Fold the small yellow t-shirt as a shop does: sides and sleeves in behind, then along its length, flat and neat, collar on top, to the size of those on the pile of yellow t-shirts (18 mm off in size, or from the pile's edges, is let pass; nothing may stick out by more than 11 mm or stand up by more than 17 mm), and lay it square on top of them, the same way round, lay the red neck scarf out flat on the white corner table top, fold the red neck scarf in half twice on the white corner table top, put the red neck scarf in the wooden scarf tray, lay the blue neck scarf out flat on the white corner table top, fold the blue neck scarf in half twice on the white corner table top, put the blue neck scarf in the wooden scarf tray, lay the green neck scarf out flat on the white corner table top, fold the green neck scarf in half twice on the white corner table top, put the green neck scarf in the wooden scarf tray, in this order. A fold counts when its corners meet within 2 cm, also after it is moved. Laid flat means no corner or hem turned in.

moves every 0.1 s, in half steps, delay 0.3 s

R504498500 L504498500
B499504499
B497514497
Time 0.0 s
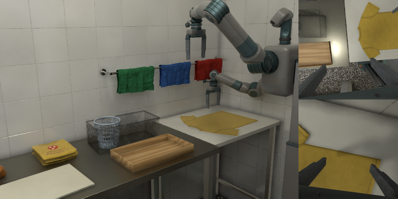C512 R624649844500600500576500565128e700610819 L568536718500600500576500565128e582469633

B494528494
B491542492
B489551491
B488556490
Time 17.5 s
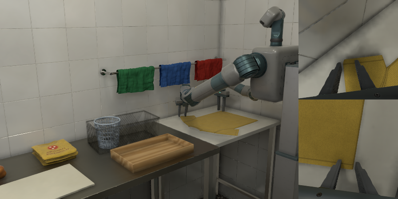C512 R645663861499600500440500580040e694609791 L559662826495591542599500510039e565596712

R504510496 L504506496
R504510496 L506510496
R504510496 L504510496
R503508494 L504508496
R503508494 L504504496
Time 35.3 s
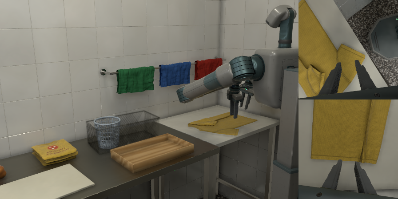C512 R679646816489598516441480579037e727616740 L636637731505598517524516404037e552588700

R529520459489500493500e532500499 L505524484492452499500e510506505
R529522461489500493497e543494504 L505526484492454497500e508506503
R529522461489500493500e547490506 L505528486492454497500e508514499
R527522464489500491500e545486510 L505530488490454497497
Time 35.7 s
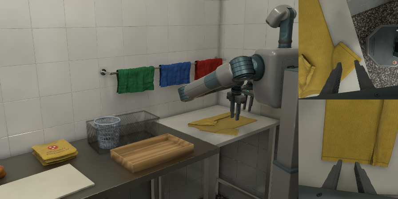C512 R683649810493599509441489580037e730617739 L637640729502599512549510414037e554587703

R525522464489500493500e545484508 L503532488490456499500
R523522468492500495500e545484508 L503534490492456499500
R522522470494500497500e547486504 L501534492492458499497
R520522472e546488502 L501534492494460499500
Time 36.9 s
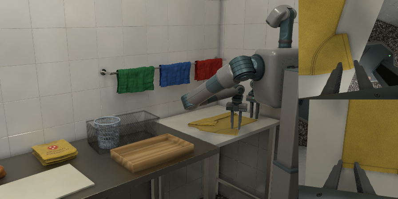C512 R693661797500600500440500580034e751614738 L638657725500600500591500459034e559599698

R502514496 L498520498
R500512498 L498514498
R498508498 L500510498
R498506498 L500506498
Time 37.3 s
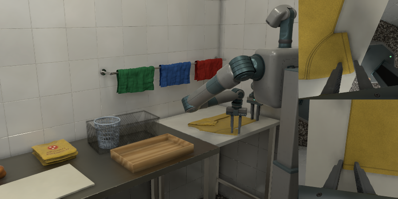C512 R694664795500600500440500580034e755613738 L638664725500600500592500460034e559602696

hold
hold
R498506498498500500496 L498504498500500500495
R496506500498500500490 L496504498500500500490
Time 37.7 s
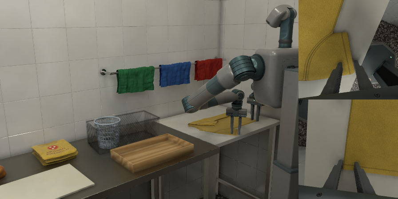C512 R694665795500600501440499580033e756612738 L638665725500600500592500460034e559603695

R496506500 L494504501
R496506500500498498497 L494504501500500498496
R496506502 L492504501
R496506502500500498496 L492504501500500500496
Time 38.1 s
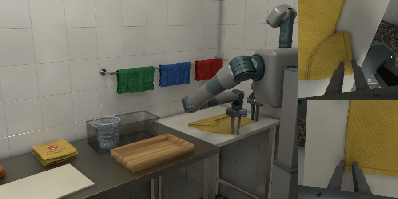C512 R694665796499600501440499580023e755612738 L638665725500600500592501460024e559603695

R494506502498500500500 L490504501
R494506502498500500496 L492504501498500500496
R494506504 L490504501
R496506502500500500494 L492504501500500500494
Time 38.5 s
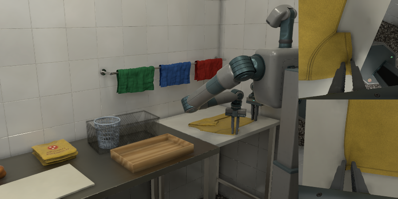C512 R693665796500600501440499580016e755612739 L637665726500600501591500460016e558602695

R494506504500500500494 L490504501500500500494
R496506504 L490504501
hold
hold
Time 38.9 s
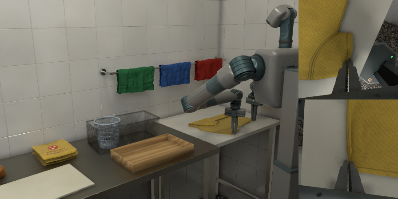C512 R693665797500600501440499580005e754612739 L636665726500600500592500460005e558602694

R498506500500500498490
hold
R500506498
hold
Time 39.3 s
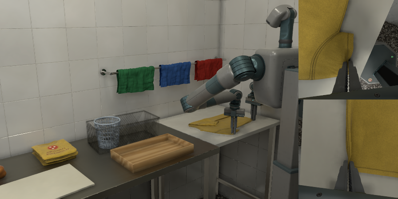C512 R692665798500600501440499580004e753612740 L635665727500600500591500460005e557602694

hold
R500502498498500500500 L496496500500502500500
R498500498 L494486502498506500500
R498494500 L493474507498508500500
R496490502498500498500 L491464509498510500500
R496484502 L489456511498512500500
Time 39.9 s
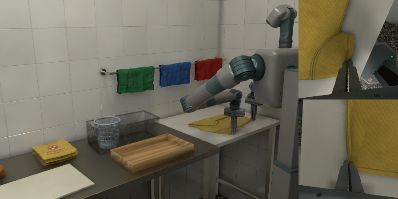C512 R692665798500600500440500580004e753612740 L635665727500600500591500459005e557602694

R494480502498500498500e492480521 L487452513498512498500
R494478504498500498500e494474525 L485448517496514498500
R495478506e494470529 L482446522496514498500
R493478509496502498500e490470529 L480446524496516498500
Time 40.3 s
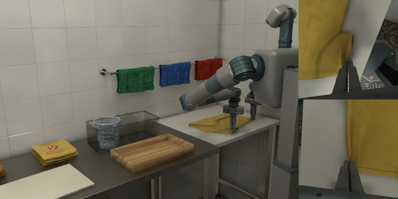C512 R692664799501600499440501580004e752611741 L634661728500600499589500455005e556599696

R493478509496500496500e488468529 L476444528496516498500
R491476511e486468529 L473444532496518498500
R489476511498500496500e484468527 L469444537496518498500
R489476513498500498500e482468528 L467448541496520498500
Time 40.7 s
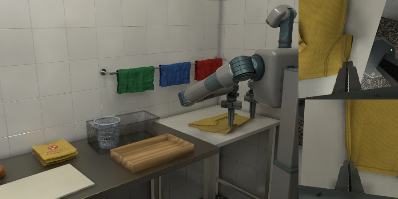C512 R691661800501600498440503580004e752607744 L631652732501600497585498448005e554593699

R487478513496500498500e478468528 L465450543496520498500
R485480515496500498500e476468528 L462454547496520498500
R485484515496500496500e472468528 L458460550496520498500
R483484517e468470527 L456464554498522498500
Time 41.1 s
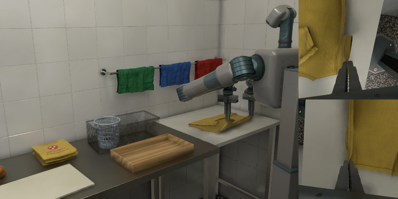C512 R689658802503600496440505580004e750602749 L626644738501600494580495440004e551585702

R484486519496500496500 L455472556498522498500
R484488519 L455478558498522498500
R484490519496500496500 L453486558496522496500
R484494519 L453492558496522496500
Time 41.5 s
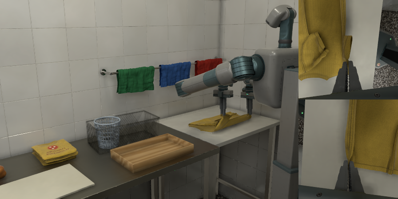C512 R687655805505600493440508580004e747597753 L620637746502600492572493431004e549579704

R484498519498500496500 L453500558496522496500
R484500519498500496500 L455506556498520496500
R485502517496500496500 L456512554498520496500
R485504517 L460520552498520498500
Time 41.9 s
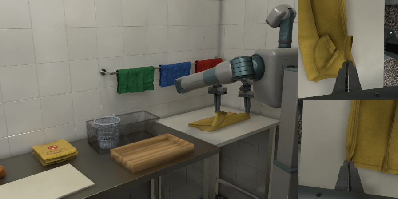C512 R684654808506599491440511579004e741594756 L614635755502599489564490424004e549574705

R487506515498500496500 L462526549498520498500
R487508515498500496500 L464530545498520498500
R489508513 L465534541498520496500
R489510511496500498500 L469536537498520496500
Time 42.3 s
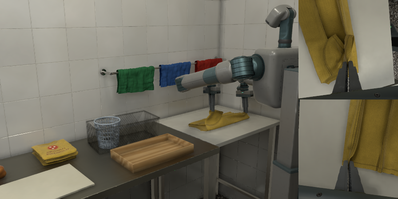C512 R681654812508599489440514579004e735592758 L606636765503599486553486416004e550572707

R491512509 L473540534498518496500
R493512509498500498500 L476540530498516498500
R493512509498500496500 L478540526498516498500
R493512507 L482538522498516498500
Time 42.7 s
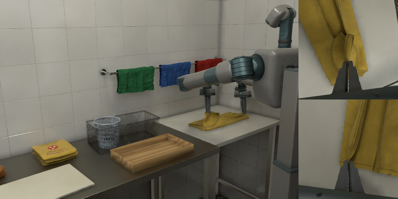C512 R679656815510599487441516579004e730590759 L600642773504599484543484411004e554573710

R494510504498500498500 L483536517500514496500
R496510502498500498500 L487534515500512496500
R496508502 L489532511500512498500
R498508500498500498500 L491528509500510498500
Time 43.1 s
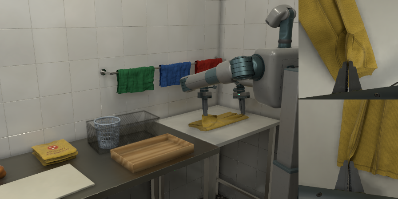C512 R678658817511598485441519578004e724588760 L596649777504598481535481408004e558574712

R498506500 L495524506500510498500
L496516504
L498508500
hold
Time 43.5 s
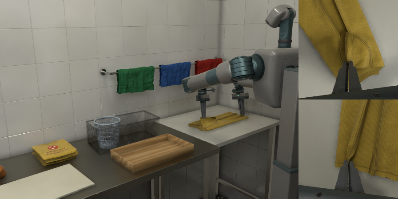C512 R677660817512598484441520578004e721588760 L594654780504598480528480406004e562576713

hold
hold
hold
hold
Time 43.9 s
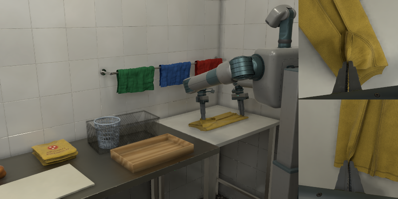C512 R677661818512598483441521578004e720587760 L594657781505598480525479405004e563577714

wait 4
R502498496
hold
hold
R503498494 L500502498
R503498492500500500514 L498506500500500500514
R501496494 L498508502
R500492498500500500521 L498506502500500500518
R496488502 L499500506
R494486504500500500510 L497496508500500500510
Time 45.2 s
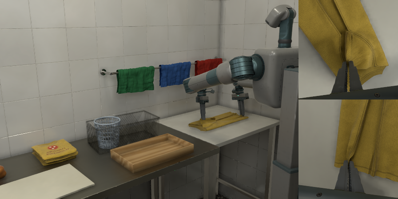C512 R677661817512598483441521578015e721588760 L594657781505598480525480405019e563577714

R492484505 L497490512
R493482507 L497486514
R494478504 L497480516
R496474504 L498474520
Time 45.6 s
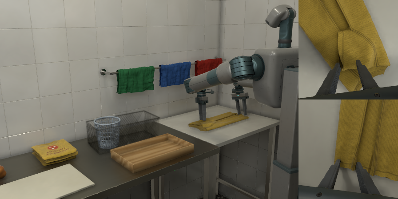C512 R677660818512598483441521578046e720587760 L593658782505598480525479405047e565577715

R496468502 L500466524
R496464502 L504458528
R498462500504500502500 L510452525504496502500
R498462500508500505500 L516448525508492503500
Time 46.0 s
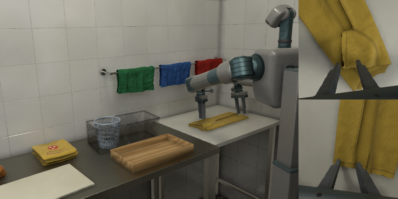C512 R676657819512598483441521578046e718585761 L592656785505598480525479406047e567575717

R500462498511500507500 L522444524512488505500e501470510
R502464496513500511500 L526444524516484505500e493472507
R503466494513500511500 L530446522516482505500
R503468492515500511500 L532448521518482504500
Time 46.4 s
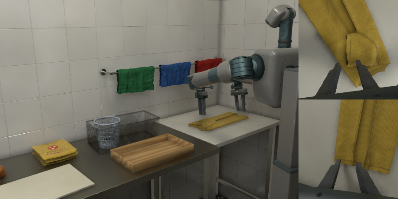C512 R675652820511598485441519578046e720584762 L594649790504598481527481406047e570571720

R505472492513500511500 L532452517516482505500
R505476490513500509500 L531456515516484505500
R505480490511500509500 L529462510512486505500
R505486490 L527468506510488503500
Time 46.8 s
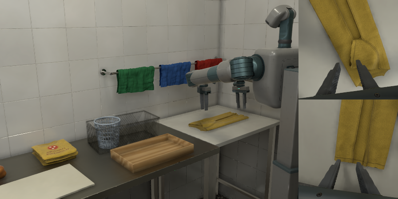C512 R676647820507599492440511579046e729586761 L597641794503599489535489407047e568567720

R503490492504500504500 L518478502
L510488499504496500500
hold
hold
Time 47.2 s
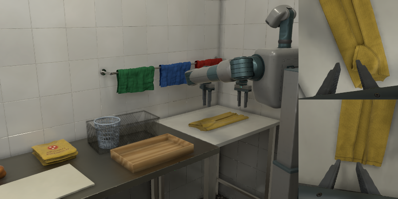C512 R676643819501600499440501580046e736588759 L603634797500600498544498410047e566565720

hold
hold
hold
R498498496 L498498496
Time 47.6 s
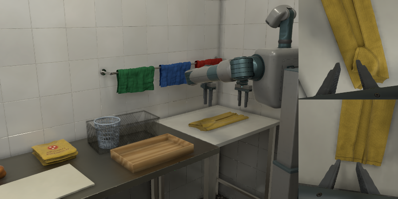C512 R677643818500600500440500580046e737589759 L604633797500600500545500411047e566565720

R494498497 L494498495 B500500498
R487498493 L487498489500498500500 B501499496
R479496492500498502500 L481498486 B502498494
R473498490500496502500 L474498482500496500500 B502497493
R465498491500494500500 L468498479500496500500 B503497490
R457498488500494500500 L462498473500494500500 B503496488
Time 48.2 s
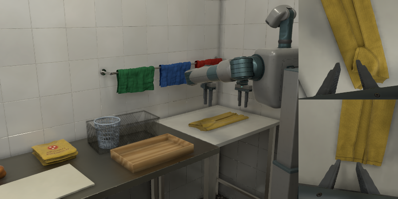C512 R677643818500600500440500580046e737589759 L604633797500600500545500411047e566565720

R449496486500494500500 L455498468500494500500 B504496487
R442498483500494500500 L449498464500492500500 B504495486
R436496481502492500500 L445496460500492500500e447496468 B504495484
R430498480502490500500 L438498457500492500500e445498466 B505495482
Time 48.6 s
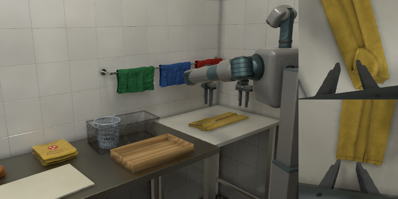C512 R678643818500600500440500580046e738589759 L605633798500600500545500410047e565565722

R426496478500490500500 L434498453500490500500 B505494480
R420498477500490500500 L428498450500490500500 B506493479
R416498477500488500500 L425500448500488500500 B506493479
R416498475500488500500 L421498446500488500500 B506493478
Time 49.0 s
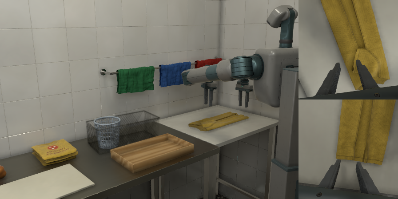C512 R678643819500600500441500580046e739589759 L606633798500600500544500410047e561565724

R410498475500488500500 L419498445498488500500 B506493477
R407496474500488502500 L415496443498488500500 B506493476
R405496474500488502500 L415496441500488500500 B507493476
R403498474500488502500 L413498439500486500500 B507492475
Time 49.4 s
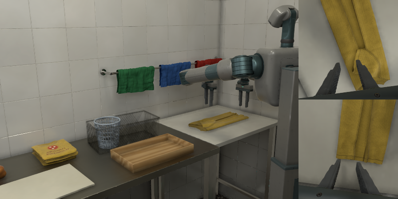C512 R679643819500600500441500581046e739588759 L606633798500600501544500410047e558566727

R403498472500486500500 L413498439500486500500 B507492475
R403500472500486500500 L415498441498486500500e433492439 B506492475
R403498472502486500500 L415498441498488500500 B506492475
R403496472502488500500 L415498439498488500500 B506492476
